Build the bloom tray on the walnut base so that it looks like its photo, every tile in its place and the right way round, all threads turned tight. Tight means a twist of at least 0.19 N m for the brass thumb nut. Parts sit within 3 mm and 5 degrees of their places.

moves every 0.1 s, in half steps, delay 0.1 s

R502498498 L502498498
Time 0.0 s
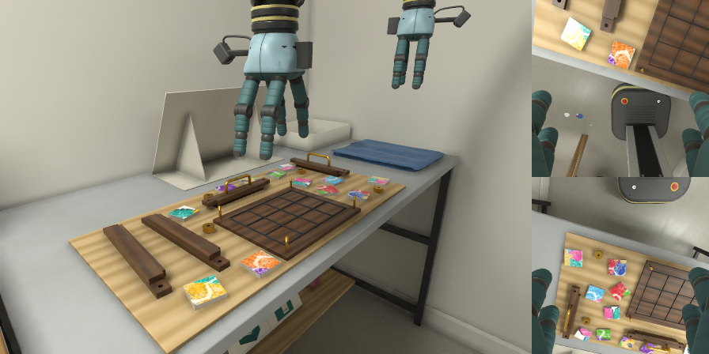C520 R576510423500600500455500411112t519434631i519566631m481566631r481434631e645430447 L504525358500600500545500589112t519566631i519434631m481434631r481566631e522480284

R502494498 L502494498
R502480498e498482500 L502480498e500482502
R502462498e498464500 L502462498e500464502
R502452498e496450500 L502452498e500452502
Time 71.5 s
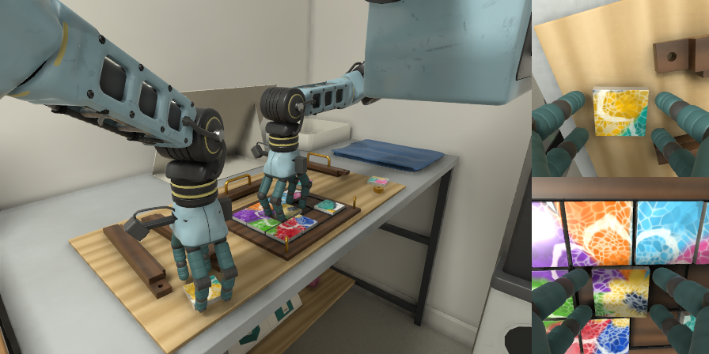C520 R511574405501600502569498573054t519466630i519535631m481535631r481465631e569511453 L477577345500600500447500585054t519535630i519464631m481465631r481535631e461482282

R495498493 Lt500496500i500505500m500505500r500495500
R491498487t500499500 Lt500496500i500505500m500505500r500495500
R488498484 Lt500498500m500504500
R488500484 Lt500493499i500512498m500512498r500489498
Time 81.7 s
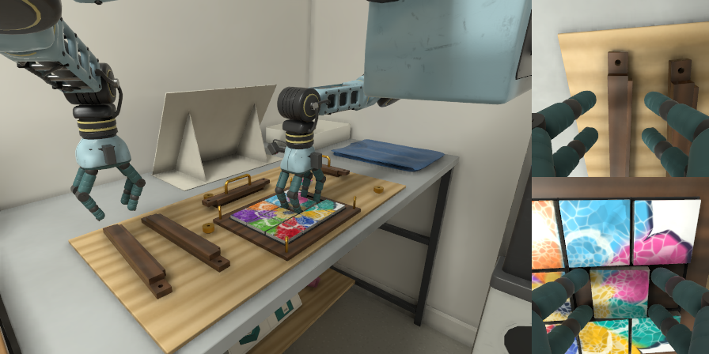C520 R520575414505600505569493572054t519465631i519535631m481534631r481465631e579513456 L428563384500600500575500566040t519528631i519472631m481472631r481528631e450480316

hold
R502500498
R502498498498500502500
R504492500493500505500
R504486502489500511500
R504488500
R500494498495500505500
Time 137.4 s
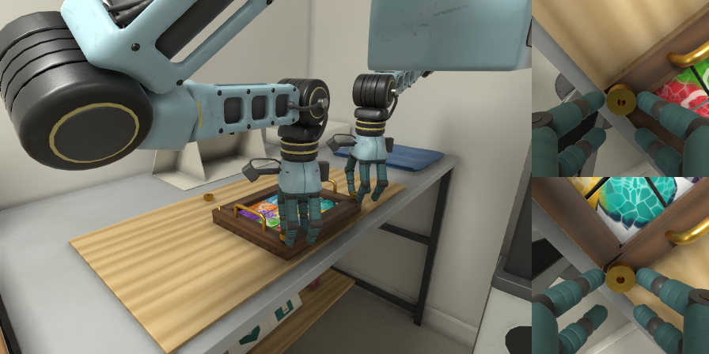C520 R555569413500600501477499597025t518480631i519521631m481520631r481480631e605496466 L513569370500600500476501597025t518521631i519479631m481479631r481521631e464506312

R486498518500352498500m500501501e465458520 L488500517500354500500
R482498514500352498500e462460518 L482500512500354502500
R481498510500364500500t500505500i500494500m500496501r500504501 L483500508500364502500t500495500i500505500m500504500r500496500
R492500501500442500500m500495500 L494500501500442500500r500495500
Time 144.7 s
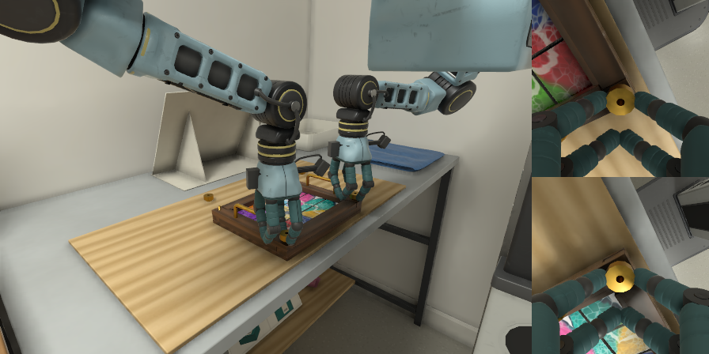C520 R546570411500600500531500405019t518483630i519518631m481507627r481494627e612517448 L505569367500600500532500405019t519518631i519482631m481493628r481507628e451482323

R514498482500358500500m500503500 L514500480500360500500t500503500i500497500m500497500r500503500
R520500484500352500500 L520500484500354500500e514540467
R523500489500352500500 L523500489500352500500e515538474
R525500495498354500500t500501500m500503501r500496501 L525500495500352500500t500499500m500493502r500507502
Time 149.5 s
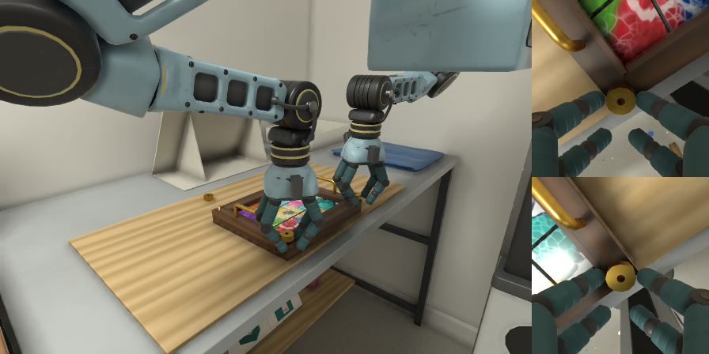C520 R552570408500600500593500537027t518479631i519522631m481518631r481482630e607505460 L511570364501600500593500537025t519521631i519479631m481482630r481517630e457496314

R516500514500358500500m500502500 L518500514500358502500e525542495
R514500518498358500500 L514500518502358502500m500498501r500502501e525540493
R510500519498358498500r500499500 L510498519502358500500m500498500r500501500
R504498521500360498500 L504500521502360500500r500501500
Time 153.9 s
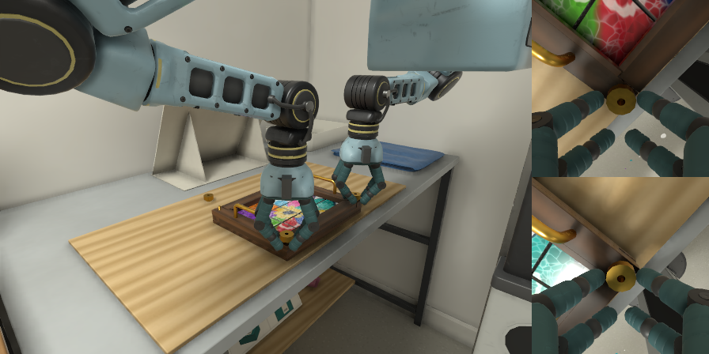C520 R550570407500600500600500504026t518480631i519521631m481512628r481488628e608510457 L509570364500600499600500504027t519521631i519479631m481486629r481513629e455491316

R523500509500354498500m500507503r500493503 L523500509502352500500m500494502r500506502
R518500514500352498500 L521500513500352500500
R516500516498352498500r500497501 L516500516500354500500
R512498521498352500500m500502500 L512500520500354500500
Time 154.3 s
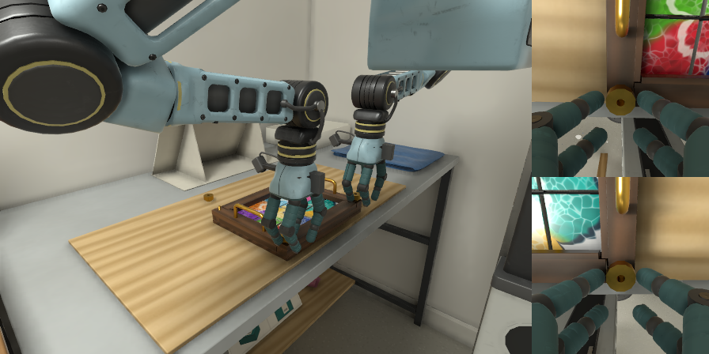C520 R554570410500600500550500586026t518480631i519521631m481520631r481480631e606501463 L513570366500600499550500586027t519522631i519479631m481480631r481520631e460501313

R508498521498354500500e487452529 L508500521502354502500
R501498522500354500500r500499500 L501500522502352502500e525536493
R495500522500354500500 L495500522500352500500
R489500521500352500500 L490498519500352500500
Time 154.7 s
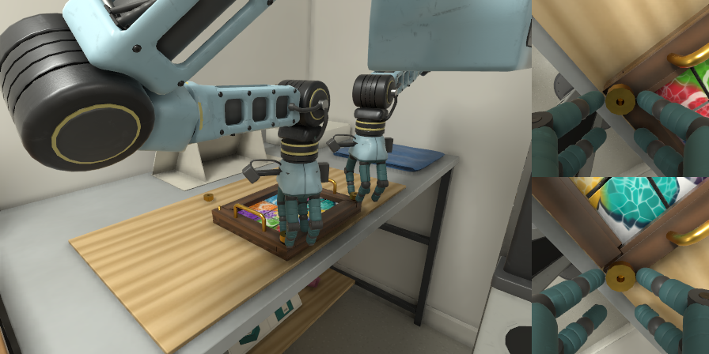C520 R555570414500600500465500594026t518480631i519521631m481521631r481479631e603493468 L513570370500600500464500593027t519522631i519479631m481479631r481520631e465508312

R486500518500352500500 L486500516500352500500
R482498514500352498500 L484500512500354502500
R483498508500368498500t500502500i500494500m500495500r500505500 L485500508502370502500t499495500i500506500m500505500r500496500
R494498501500450498500t501500500 L494500501502450500500
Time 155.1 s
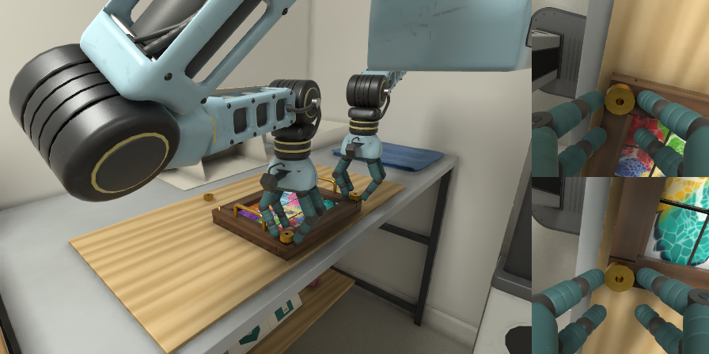C520 R552570416500600500405500533024t518480631i519520631m481520631r481480631e597487470 L511570373500600499405500533025t519521631i519480631m481480631r481520631e470513309

R509500495500542500500r500505500 L507500495502542500500t500495500m500505500r500496500
R517500490500610500500t500505499i500494498m500495498r500506498 L515498490500610500500t500496498i500506497m500505498r500495498
R520500486500636500500t500513495i500482492m500484493r500516492 L520498486500636502500t500491496i500517493m500514494r500486494
R518500484502642500500t500519492i500472485m500475487r500525486 L516498482500640500500t500486494i500523489m500519491r500481491e469468523
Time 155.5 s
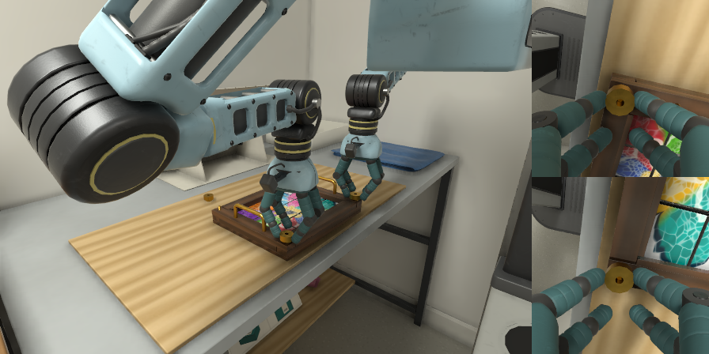C520 R553570416500600500420501560020t519481631i519517631m481515630r481486630e599488470 L512570372500600500420500560019t519517631i519482631m481486630r481515630e469512309

R514498480502642500500i500473486m500480489r500520489 L513498479500642500500t500487495i500522490m500515493r500485493e467464520
R509498477502642500500i500474488m500487494r500513494 L509498477500642500500t500486495i500522491r500491496
R505498476500642502500t500516494i500475488m500488494r500512494 L503498476500642500500t500487495i500521491m500508496r500492497
R499498476500642502500i500476489m500489495r500511495 L499498478500640500500i500520492m500507497
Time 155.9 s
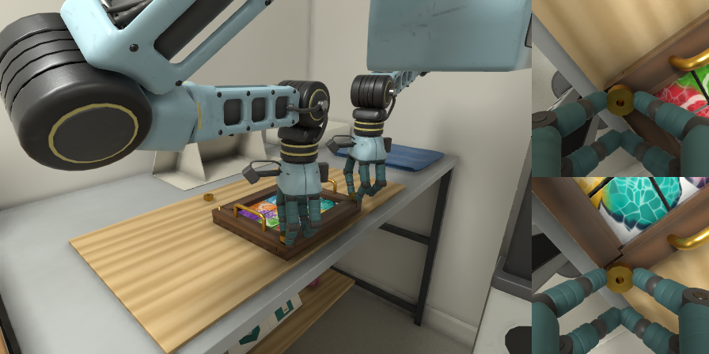C520 R555570412501600500504500600017t519483630i519516631m481506627r481495626e605497466 L514570368500600500504500600017t519517630i519483631m481494627r481506627e462505313

R495498477500640502500t500515495i500477489e507536477 L495498477498640500500t500488496r500493497
R490498479500640500500t500514495i500478490m500490496r500509496 L490498481498640500500t500489496i500519492m500506497r500494497
R486498482502640500500t500513495i500479490m500491496 L486498482500642500500i500518493m500506498r500495498
R484498486502642500500t500512496i500480492m500493497r500507497 L482498486500642500500t500490496m500505498r500496498
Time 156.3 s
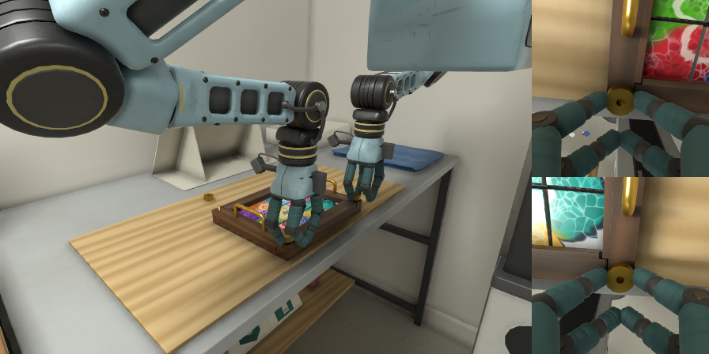C520 R553570409501600500578500563018t519483630i519517631m481506627r481494627e606503462 L512570365500600500578500563018t519517630i519483631m481494627r481506627e458498314

R481498490502642502500t500511496i500481492m500494497r500506497 L479498489500640500500i500517493m500504498e476452513
R479498493500642502500i500482492 L478498495500640500500t500490497i500516494r500496499
R478498497500642502500t500510497i500483493m500495498r500505498 L478498499500640500500m500504498
R479498504502640500500m500496498 L479498506500642500500
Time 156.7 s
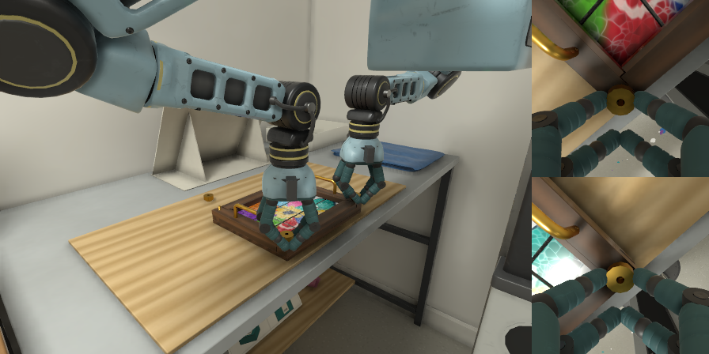C520 R550570408500600500600500493018t519483630i519517631m481506627r481494627e608509458 L509570364500600500600500493018t519517631i519483631m481494627r481507627e455492315

R481498508502640500500r500504498 L481498510500642500500
R482498512502640500500t500509497i500484494m500496498 L484498512500642500500t499491497i500515494m500503499r500497499
R486498514502634500500i500485494m500497498r500503498 L486498514500632502500t499492497i500514495m500502499r500498499e489458543
R491498511502594500500t500508497m500497499r500503499 L493498511500594502500r500499499
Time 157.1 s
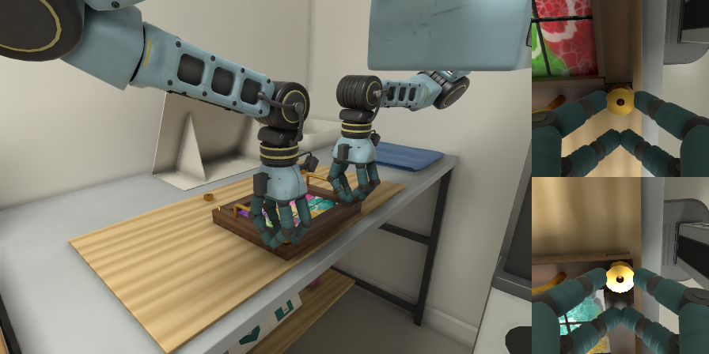C520 R546570410501600500552499415018t519483631i519517631m481507628r481494627e611515450 L505570366500600500552500415018t519517631i519483631m481493628r481507628e452483322

R495498505502548502500i500486494m500498499r500502499 L495498505500548500500i500513495m500501499
R498498500
Li500514495m500502499
R498498498500500500500
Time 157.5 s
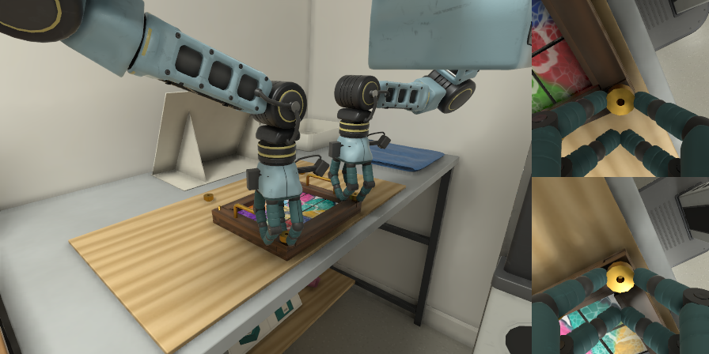C520 R546570411500600500533500405018t519483631i519517631m481507628r481494627e612516448 L505570367500600500533500406018t518517631i519483631m481493627r481507627e451481324

Ri500484494m500497498r500503499 Lt500491497i500515494m500503499r500497499
hold
Rt500507498i500488496m500497499 Lt500493498i500511496r500498499
Rt500502500i500496499m500499500r500501500 L500496498t500498500i500504499m500501500r500499500
R498496498t500499500i500501500m500501500r500499500 Lt500501500i500499500m500499500r500501500
Rt500497500i500503500m500503500r500497500 Lt500503500i500497500m500497500r500504500
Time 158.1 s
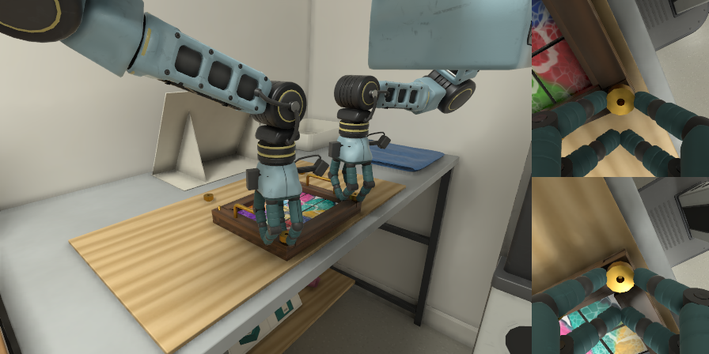C520 R546570411500600500532500405020t519482631i519518631m481507628r481494628e612516448 L505570367500600500533500406019t519518631i519482631m481493628r481507628e451481324

R498494498t500500499i500500499m500501500r500499500 L500494498t500500499i500500499m500499500r500501500
R500482498t500498500i500501500m500502500r500498500 L502480498t500501500i500499500m500498500r500502500
R502462500t500493500i500507500m500511502r500488502e488494513 L500460500500498500500t500507500i500493500m500489501r500511501
R499434512500494500500t500494501m500514503r500486503e478476536 L494432513500486500500m500486502r500514502
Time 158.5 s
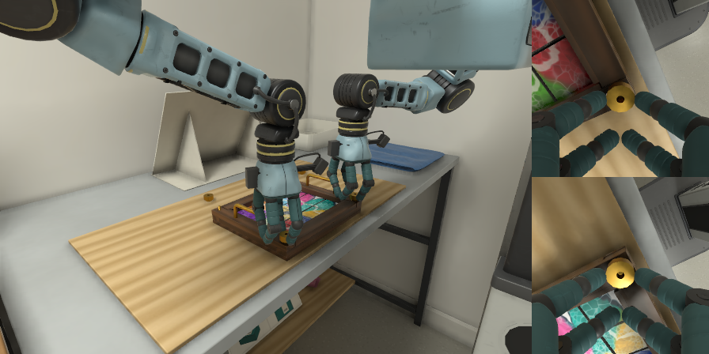C520 R545568410500600500533500405024t519480631i519520631m481510628r481491628e611516449 L504568367500600500533500406023t519520631i519480631m481491628r481510628e451479323

R492418531500488500500t500496500m500513502r500486502e471454555 L484414532500468500500t500505500m500487503r500513503
R482428570500472500500i500502500m500508502r500491502e482432566 L466426564500434500500m500491502r500508502
R471450607500456498500m500505501e496424564 L451452591500400500500r500505501
R464474635500440498500r500497501 L445478604500378500500m500497501r500503501
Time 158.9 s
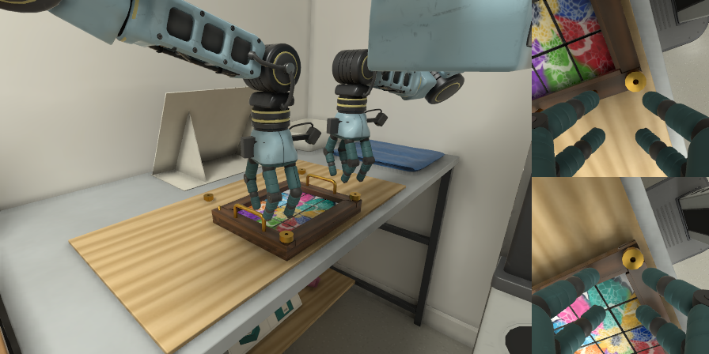C520 R543556418500600500542500409035t519475631i519526631m481523631r481477631e608506459 L500555374500600500556500417036t519526631i519474631m481477630r481523630e450474324

R461488646500432500500 L448492603500368500500
R462496649500426500500m500501500 L451496595500366500500
R463496647500422500500r500499500 L451498589502366502500m500499500e511514548
R461496646502424500500 L453498587502366502500
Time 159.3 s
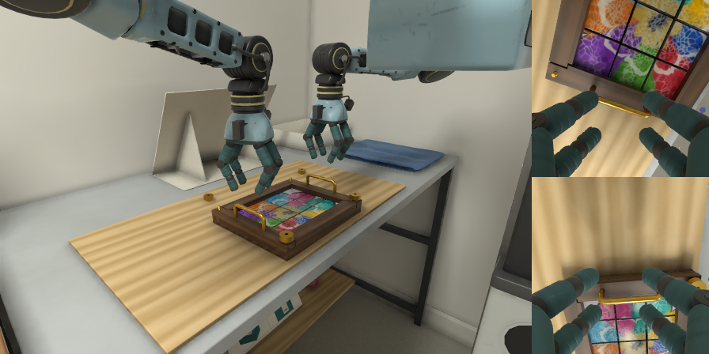C520 R536554443501600499575499434035t519475631i519526631m481525631r481475631e609497465 L491553392501600499598499481036t519526631i519474631m481474631r481526631e451477331

R461500642502428502500 L453500587502366502500
R464516631502438502500 L453500587502366500500
R471534611502450502500 L451500589502368502500
R481554574502468502500 L449500591502368502500
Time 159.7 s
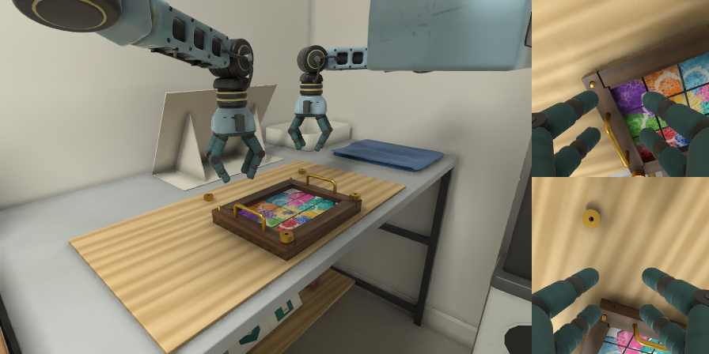C520 R529555467501600499595499470036t519475631i519526631m481526631r481474631e605494467 L482553407501600499582500558036t519526631i519474631m481474631r481526631e454480340

R491564539 L447502594502368502500
R498560514504494500500 L446514596502376502500
R500546500 L451530591502390502500
R500526498 L464552568502422502500
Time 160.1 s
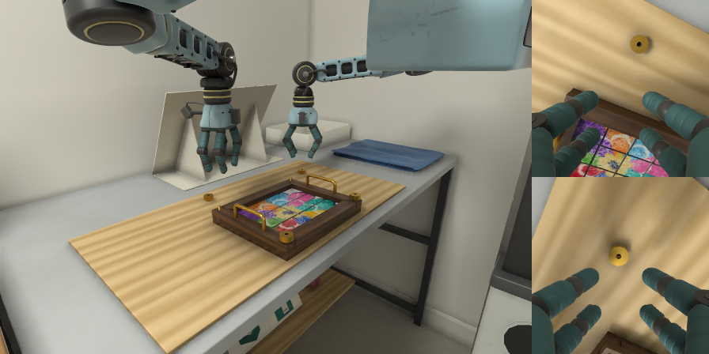C520 R527565475501600499598499480036t519475631i519526631m481526631r481474631e602496466 L473555424501600499518501598036t519526631i519474631m481474631r481526631e461483353

L479566540504452502500
L490560515
L496546502
L498526496
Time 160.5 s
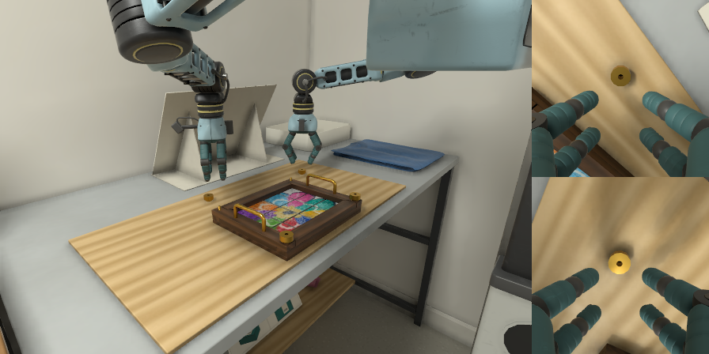C520 R527567476500600500598500481036t519475631i519526631m481526631r481474631e602497466 L469565432501600499489501599036t519526631i519474631m481474631r481526631e466488358

L500514496502500502500
hold
L500500498
hold
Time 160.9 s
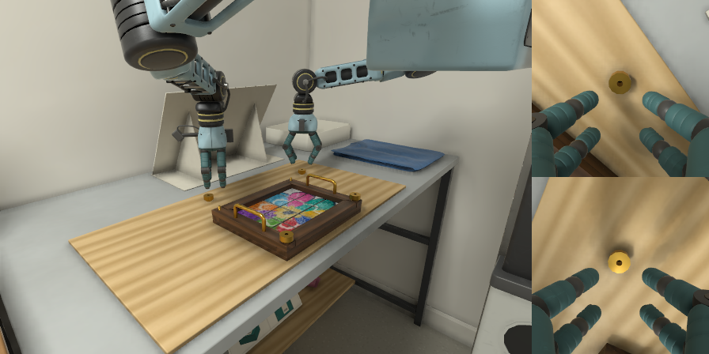C520 R527567475500600500598500481036t519475631i519526631m481526631r481474631e602497466 L469568431500600500489500599036t519526631i519474631m481474631r481526631e466489358

hold
hold
hold
L500498496
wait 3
R500508496 L498508496
R500518496 L498518496
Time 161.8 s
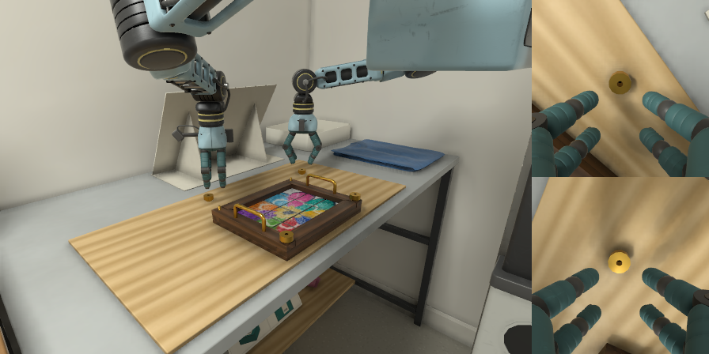C520 R527568475500600500598500480036t519475631i519526631m481526631r481474631e602497466 L469568431500600500489500599036t519526631i519474631m481474631r481526631e466489358

R500528496 L498530496
R500534498 L500534498
R500534498 L500534496
R500532498t500505500i500493500m500494500r500506500 L500532496t500494500i500507500m500506500r500494500
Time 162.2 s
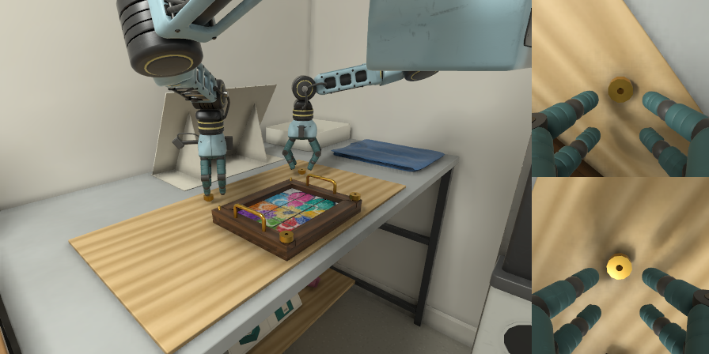C520 R527574475501600500598499481036t519475631i519526631m481526631r481474631e600499465 L468573431500600500489500599036t519526631i519474631m481474631r481526631e468491359

R500524496500500502500t500502500i500497499m500498499r500503499 L500526496t500498500i500503500m500502500r500497500
R500518498t500506499i500490498m500490498r500510498 L500518496t500494498i500510497m500510497r500490497
R500508498t500504500i500494500m500496500r500505500 L500508498t500495500i500506500m500505500r500495500
Rm500497501 Lt500496500r500496500
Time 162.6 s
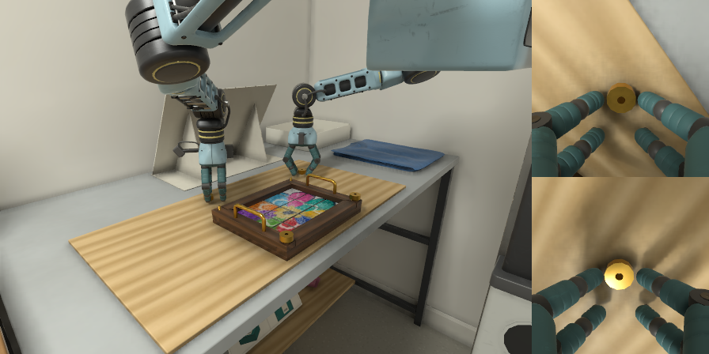C520 R527577475500600500598500481022t519480630i519519630m481519630r481482630e600500464 L468577431500600500489500599022t519520630i519481630m481481630r481518630e470493360

Rt500498501i500502501m500498501r500503501 L500500498t500497501i500498501m500502501r500498501
Rt499500500i500498499m500499500r500501500 Lt500500501i500501500m500501500r500499500
Rt500506498i500489496m500491497r500509497 Lt500495498i500511496m500509497r500491497
R500496498t500513496i500480492m500483493r500517493 L500496496t500489495i500519492m500517493r500484493
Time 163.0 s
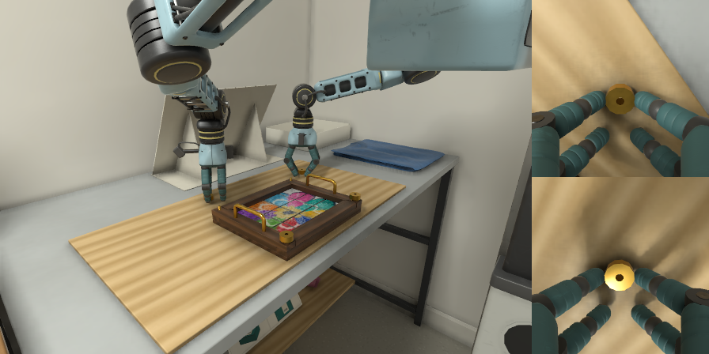C520 R527577475500600500598500481021t519480631i519517631m481516630r481485630e600500464 L468577431500600500489500599020t519518631i519482631m481484630r481515630e470493360

R500480496t500516494i500477490m500480491r500520491 L500480496t500486494i500522490m500520491r500480491
R499462492r500514493 L501462494500496500500i500521491m500514494r500486494
R490446467i500478490m500490495r500510495 L500452482500470500500t500486495i500522491
R479440437500504500500 L502450468500438500500
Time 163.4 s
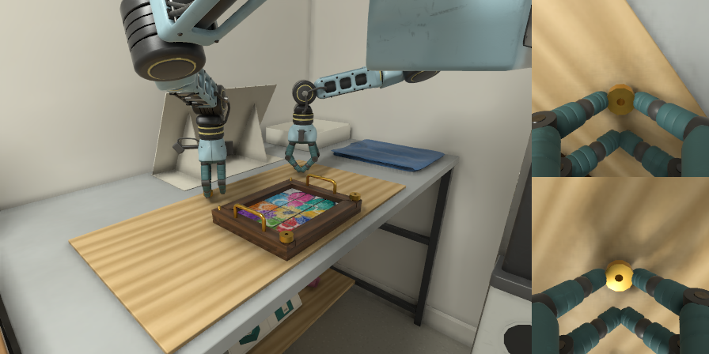C520 R527572474500600500598500480018t519482630i519516630m481506627r481495627e601499465 L468573431500600500485500599017t519517630i519483630m481494627r481505627e467491358

R469448404500506498500 L499458458500404500500r500490495
R462460381500510498500 L499466456500384498500
R459470372498510498500 L499478456500374498500
R460476378498510500500 L501484456498370498500t500487496i500521491m500509496r500492496e480498463
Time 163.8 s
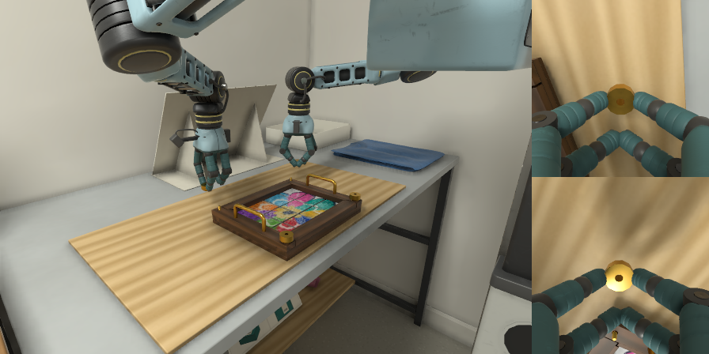C520 R520565455500600501597500476018t519482630i519516630m481506627r481495627e596500464 L468566424500600501429499571017t519517630i519483631m481494627r481505627e461490350

R466480395498508500500 L501486458498370498500
R474484412500506500500 L501488458498370500500
R481488435 L501488458500370500500t500488496i500520492m500507497r500493497
R487492454 L501488458500372500500t500489496i500518492m500506497r500494497
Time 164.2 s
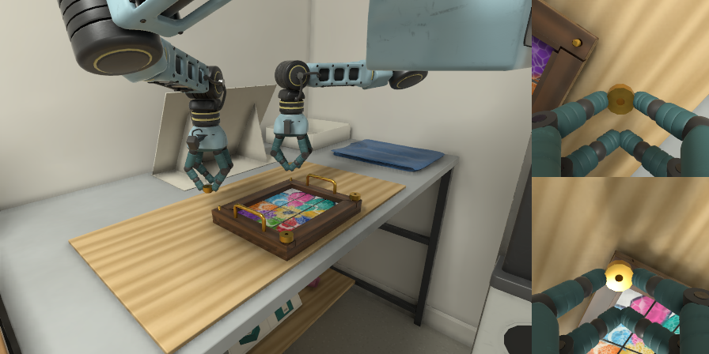C520 R515562439500600500596500472018t519482630i519516630m481506627r481495627e589504461 L468564416500600500400500499017t519517631i519483631m481494627r481506627e458490343

R493496475 L501490458500376498500t500490496i500517493m500505497r500495497
L501490460500384498500i500516494m500504498r500496498
R500498496 L501490460498400498500t500491497
L500490464498418500500t500490497
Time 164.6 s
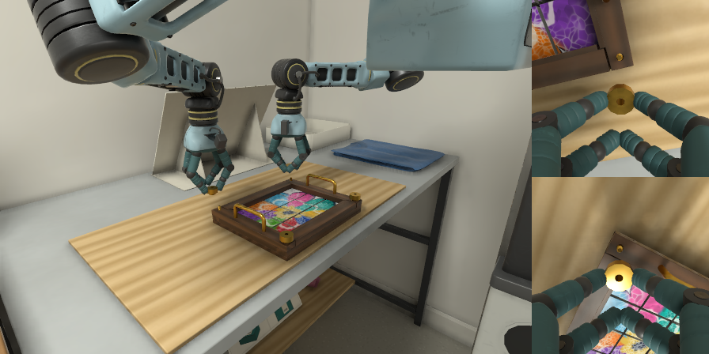C520 R514561436500600500596500472018t519482630i519516630m481506627r481495627e587504460 L468562409500600501424500435018t519517630i519483631m481493627r481506627e457492335

L502492470498440500500i500517494m500505498r500495498
L501492476500458500500i500517493
L502496484500476500500
hold
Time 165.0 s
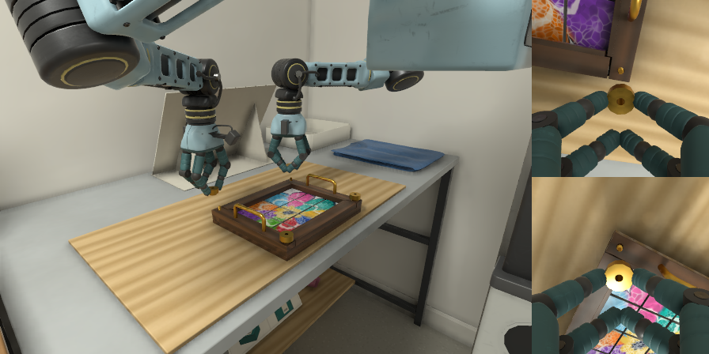C520 R514561436500600500596500472018t519482630i519516630m481506627r481495627e587504460 L468561405500600500446500416018t519517631i519483631m481493627r481506627e456492331

Lt500491497i500516494m500503498r500496498
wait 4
L502498500
hold
hold
hold
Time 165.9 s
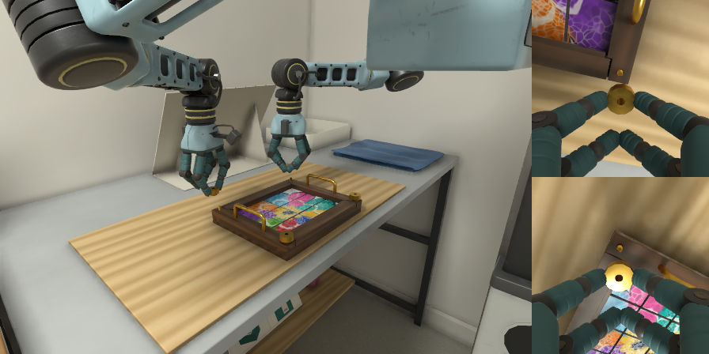C520 R514561436500600500596500472018t519482630i519516630m481506627r481495627e587504460 L468561405500600500448500414018t519517631i519483631m481493627r481506627e456492331

R503504506 L509502495
R507508513 L515508492
R508514517 L517514490
R510516517 L517516490
R507518513 L511518493
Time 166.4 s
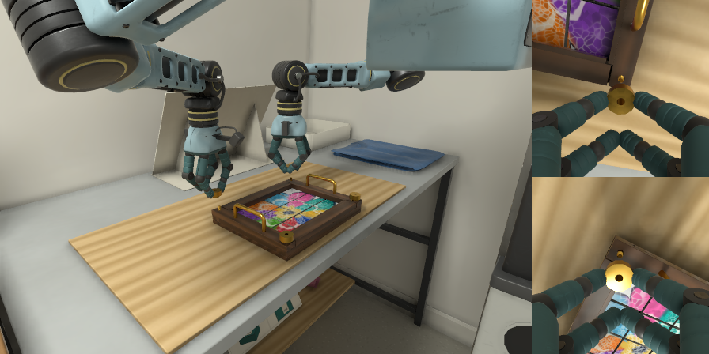C520 R515563438500600500596500472018t519482630i519516630m481506627r481495627e588504460 L470563404500600500448500414018t519517631i519483631m481493627r481506627e456493330

R505518507 L507518495
R502516502 L504516496
R502512498 L502512498
R500508498 L502508498
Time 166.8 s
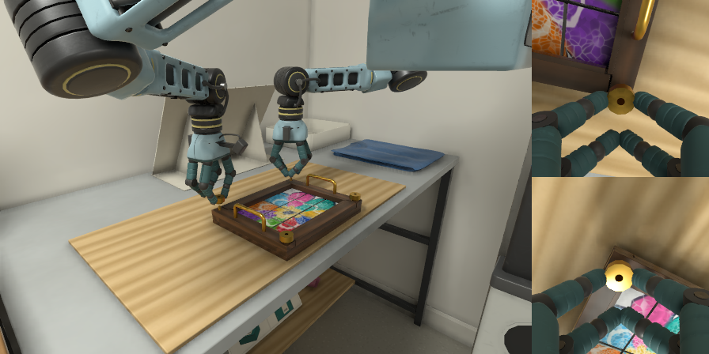C520 R516566440500600500596500472018t519482630i519516630m481506627r481495627e589505460 L471566403500600500448500414018t519517631i519483631m481493627r481506627e457494330

R502506498 L502506498
R502506500 L502506498
R502506500 L502506500
R502506500 L502506500
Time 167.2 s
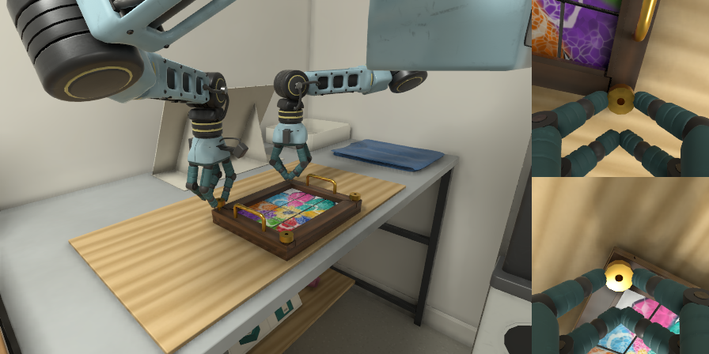C520 R516568440500600500596500472018t519482630i519516630m481506627r481495627e589505460 L471568403500600500448500414018t519517631i519483631m481493627r481506627e457495330

R500506498 L500506498
L500504498
hold
R502500500
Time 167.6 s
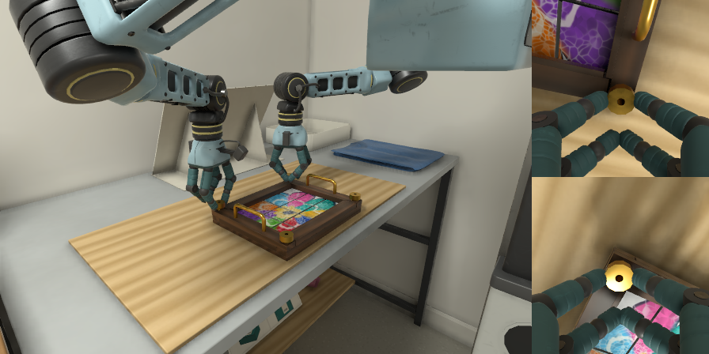C520 R515569440500600500596500472018t519482630i519516630m481506627r481495627e589506459 L471569403500600500448500414018t519517631i519483631m481493627r481506627e457495330

hold
hold
R496500504500546500500t500515495i500476489m500489495r500511495 L507500505500546500500
R489500509500590502500 L511502509500590500500e496484520
R484500512500622502500 L517502510500624500500
